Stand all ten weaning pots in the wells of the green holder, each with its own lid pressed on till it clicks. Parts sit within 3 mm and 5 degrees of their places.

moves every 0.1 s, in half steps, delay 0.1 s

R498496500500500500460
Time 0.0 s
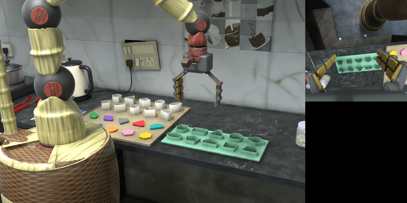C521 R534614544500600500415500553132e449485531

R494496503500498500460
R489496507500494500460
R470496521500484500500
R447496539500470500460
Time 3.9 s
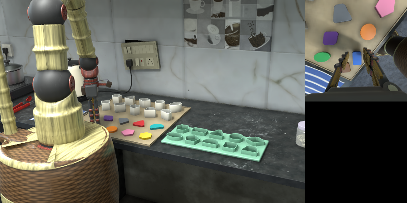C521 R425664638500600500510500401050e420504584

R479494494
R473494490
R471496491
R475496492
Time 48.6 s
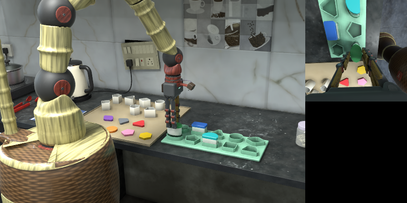C521 R516654598500600500452500412042e464502560

R498520498
R498520498
R498514498
R498508498
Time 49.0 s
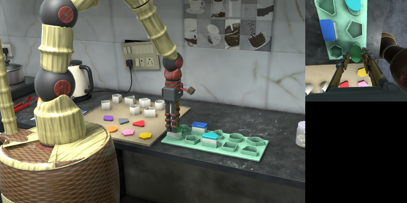C521 R516659598500600500452500412042e466505562

hold
hold
R498500498500500500517
R498498498
hold
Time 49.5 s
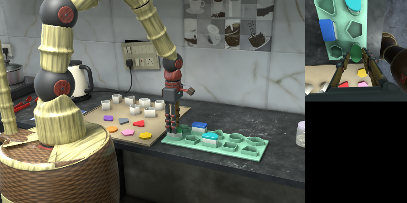C521 R516659598500600500452500412042e466505562

hold
hold
hold
hold
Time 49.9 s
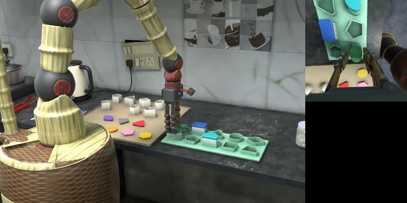C521 R516659598500600500452500412059e466505562

hold
R498486500
R494476503500502500500
R483466512500506500500
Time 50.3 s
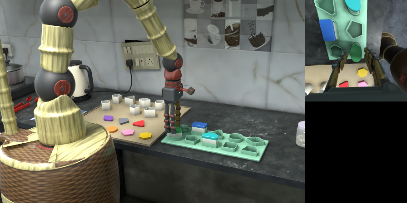C521 R515657598500600500452500412059e465504561

R468464525500512500500
R444470549500524500500
R420484569500534500500
R403492585500538500500
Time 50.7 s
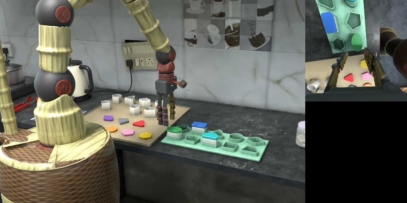C521 R504652608500600500438500421059e457500564

R398496589500538500500
R394498592500540502500
R394502592502540502500
R396508590502540502500
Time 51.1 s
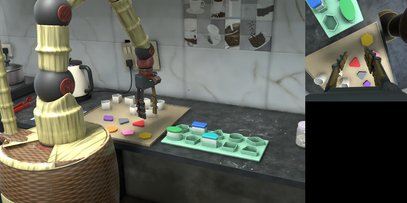C521 R483652628501600499418500443059e447501573

R399516587502540502500
R409528582502540502500
R420536571502538502500
R439536554502530502500
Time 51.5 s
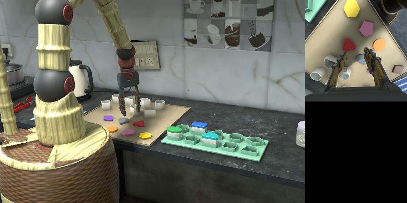C521 R463658646501600499405501469059e439506586

R457532536502522502500
R476524518502514502500
R491514507
R498506500502502502500
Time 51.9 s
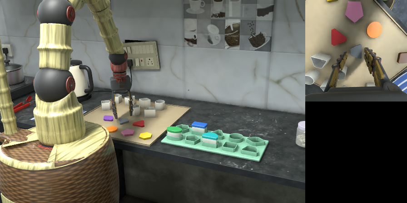C521 R457663651501600499402500480059e437510591

hold
hold
hold
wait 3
R502496496
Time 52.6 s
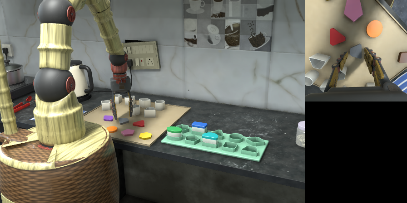C521 R457664652500600500402500480059e437511592

hold
hold
hold
R502502498
R502508500
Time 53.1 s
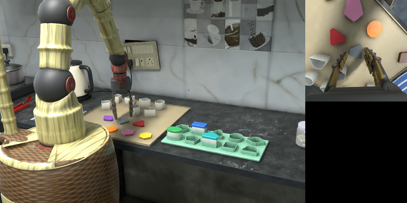C521 R457664651500600500402500480059e437511592

R502516500
R502520498
R500516496
R500510498
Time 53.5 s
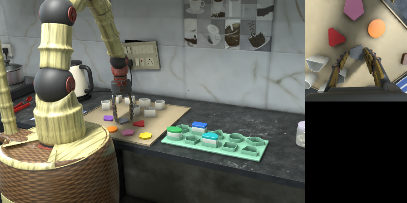C521 R457669651500600499402500480059e438514594

hold
hold
hold
R502496496502500500477
hold
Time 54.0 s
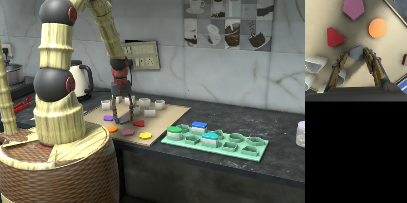C521 R457669652500600500402500480059e438514594

R500496498500500500500
hold
hold
hold
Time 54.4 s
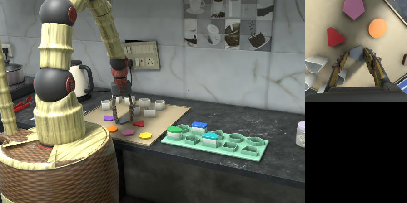C521 R457669652500600500402500480055e438514594

hold
hold
hold
hold
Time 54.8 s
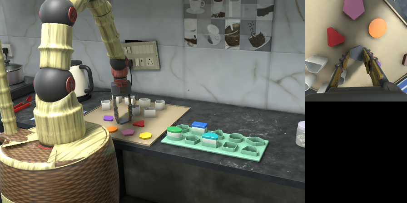C521 R457669652500600500402500480046e438514594

hold
hold
R502486498
R504472498500498500500
R510448503500488500500
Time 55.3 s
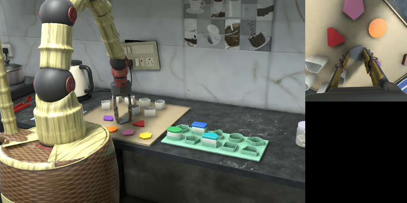C521 R457668652500600500402500480046e438512593

R519434506500474500500
R531430515500458500500
R544440522500444500500
R555458529500434500500
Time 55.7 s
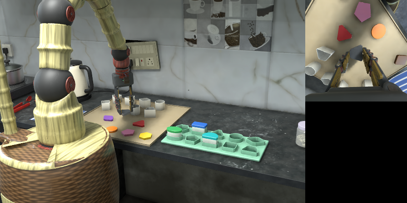C521 R462655654500600501410500457046e439507588

R559474531500430500500
R559488531500430500500
R555496529500430500500
R548506524500432500500
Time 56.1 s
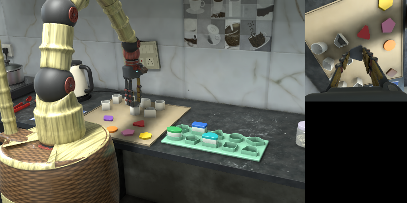C521 R474650661499600500442499418046e445510592

R542510520502438498500
R531512513502452498500
R521510508502466500500
R510508503502480500500
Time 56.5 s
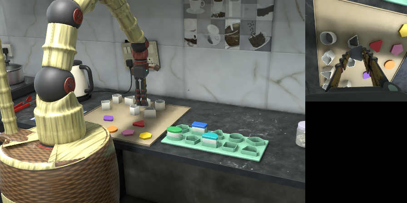C521 R482653665500600499479499402046e449514595

R506504499502490500500
hold
hold
hold
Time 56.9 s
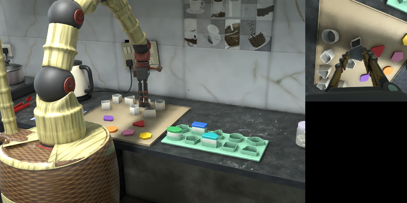C521 R483655666500600500486500401046e449515595

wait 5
R508498497
R516500497
R524502494
R528506494
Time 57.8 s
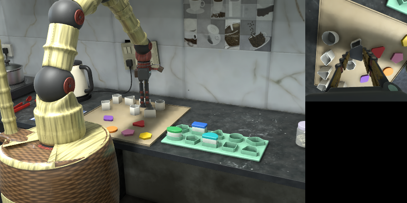C521 R486655666500600500486500401046e451516595

R522508496
R512508497
R506508495
R502510496
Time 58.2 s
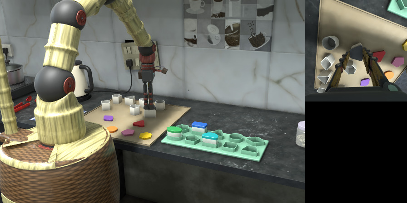C521 R489658665500600500486500401046e453518596

R500510496
R500508496
R500504498
R500502498
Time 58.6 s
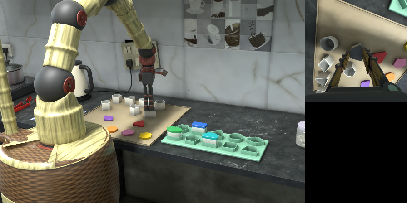C521 R489660665500600500486500401046e453519597

hold
hold
R500506498
R500510498
R500514496
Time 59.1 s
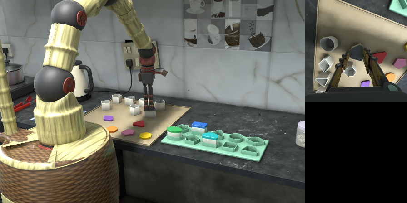C521 R489660665500600500486500401046e453519597

R500518496
R500518496
R500520496
hold
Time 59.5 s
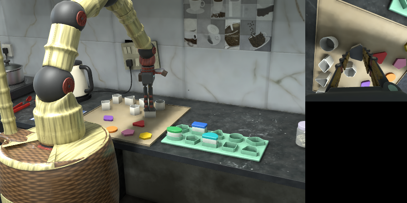C521 R489660665500600500486500401046e454520598

R500520496
hold
hold
R500496496
R499470494
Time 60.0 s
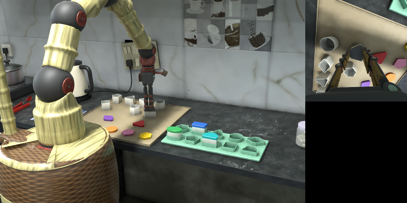C521 R490660666500600500486500401046e454520598

R503440490
R510418481
R531424461500502500500
R553442441500506500500
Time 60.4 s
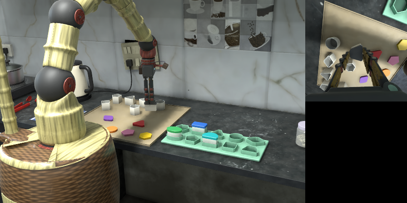C521 R492647662500600501486501401046e452511590

R573468421498508500500
R586484408498510500500
R591492399498510500500
R593494397500510500500
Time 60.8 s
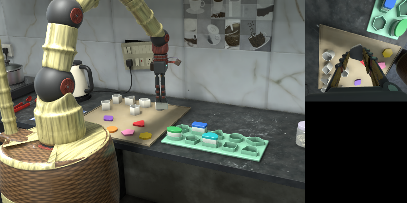C521 R510643643500600501479501402046e459506579

R593496397500508498500
R593498397498508498500
R593498397498510498500
R593500399498510498500
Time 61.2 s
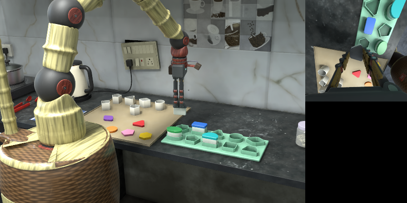C521 R529643622499600501472501404046e468506569

R593498399498510498500
R591498397498510498500
R593496399500510498500
R591498399498508498500
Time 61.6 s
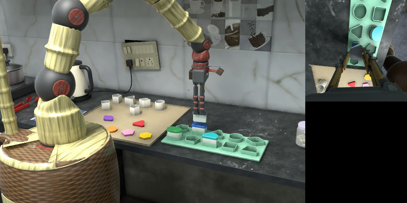C521 R549643600499600501465501406046e478508560

R593498399498508498500
R591498399498510498500
R589498400500510498500
R588498404500510498500
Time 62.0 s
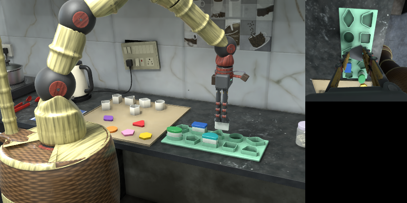C521 R569643578499600501459501409046e488512550

R581504412498510498500
R569512424498508498500
R551522443498506498500
R535528461498504498500
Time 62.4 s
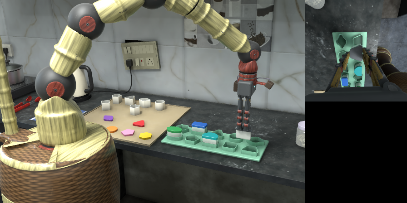C521 R584646562499600501454500411046e498520543

R518528478
R507524489500502498500
R500518498
R498512500
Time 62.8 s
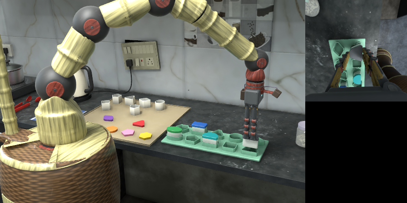C521 R587652559500600500452500412046e501524542

hold
hold
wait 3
R496496500
R494496501
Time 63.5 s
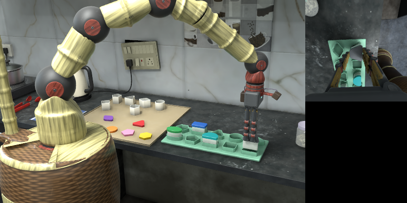C521 R587653559500600500452500412046e502524542

R494496501
hold
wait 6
R496500500
R498504500
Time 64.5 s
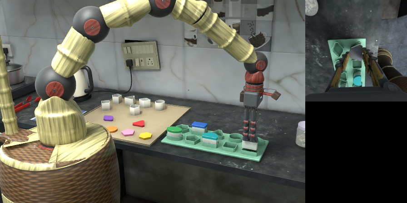C521 R587653559500600500452500412046e502524542

R498510500
R498516500
R496520498
R496518498
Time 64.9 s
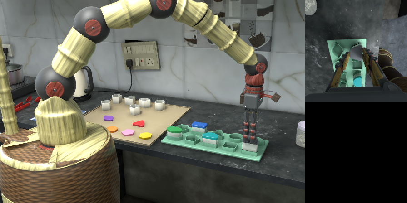C521 R587656559500600500452500412046e503527543

R496512498
R498506500
R496504500
hold
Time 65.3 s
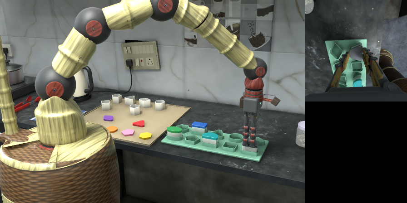C521 R587659559500600500452500412046e503528543

hold
R496500500500500500516
R496498500
hold
hold
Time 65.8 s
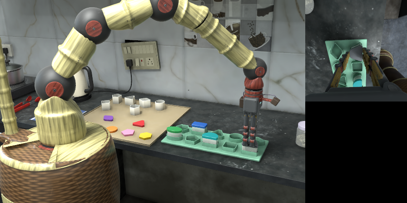C521 R587659559500600500452500412049e503528543

R498494498
hold
hold
hold
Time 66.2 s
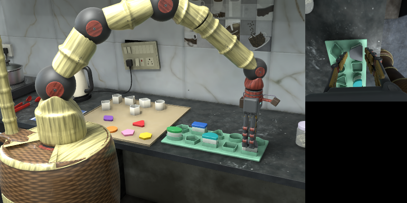C521 R587659559500600500452500412062e503527543

R490486503
R481476508500498500500
R456464520500494500500
R427464533500492500500
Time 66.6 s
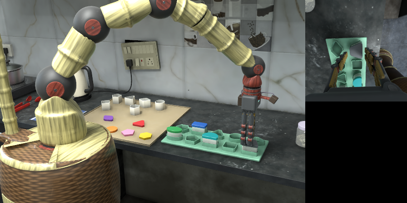C521 R583655561500600500454500411062e500523544

R402468547500488500500
R382480555500486500500
R377490557500486502500
R375496557500486502500
